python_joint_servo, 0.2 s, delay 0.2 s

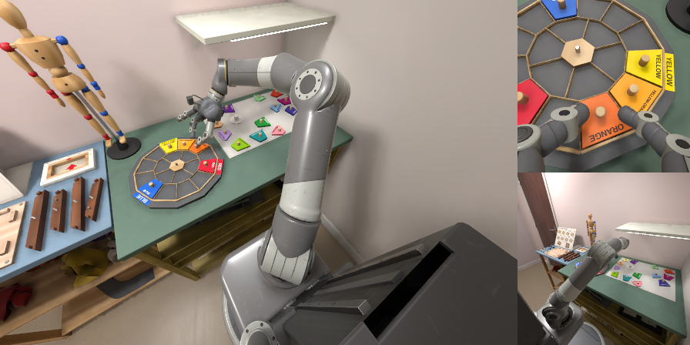R joints 52 40 59 87 -18 86 -33, 618 48 72, -5 65 -76, 99 10 3, 33, tips 0 -29 176, 30 121 160, 0 27 178, -30 119 162. Torso joints 515. Base. Camera 4 118 557, 52 -32 -79, -52 -85 0
arm.servo_j([0.912, 0.696, 1.036, 1.522, -0.306, 1.505, -0.576])
arm.gripper.move(0.033)
arm.move_thumb(0.000, -0.029, 0.176)
arm.move_index(0.030, 0.121, 0.160)
arm.move_middle(0.000, 0.027, 0.178)
arm.move_ring(-0.030, 0.119, 0.162)
torso.move(0.515)
base.move(0.000, 0.000, 0.000)

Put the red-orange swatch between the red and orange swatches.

arm.servo_j([0.967, 0.686, 0.992, 1.464, -0.215, 1.387, -0.401])
arm.gripper.move(0.034)
arm.move_thumb(0.000, -0.030, 0.176)
arm.move_index(0.030, 0.124, 0.158)
arm.move_middle(0.000, 0.028, 0.178)
arm.move_ring(-0.030, 0.124, 0.157)
